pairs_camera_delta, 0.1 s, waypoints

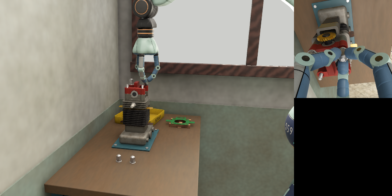R -5 -73 998, 0 97 25, 64 19 -75, 8, tips 0 -12 146, 10 5 146, -11 6 146. Base. Camera 411, 1 -97 -25

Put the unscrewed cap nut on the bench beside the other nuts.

position x=-1 y=-2 z=-1 rotation rx=+0.1 ry=-16.0 rz=-4.1 grip=-8 thumb thumb_x=+0 thumb_y=+12 thumb_z=-7 index index_x=-14 index_y=-7 index_z=-9 middle middle_x=+15 middle_y=-8 middle_z=-10 | base forward=+0 left=+0 turn_left=+0.0
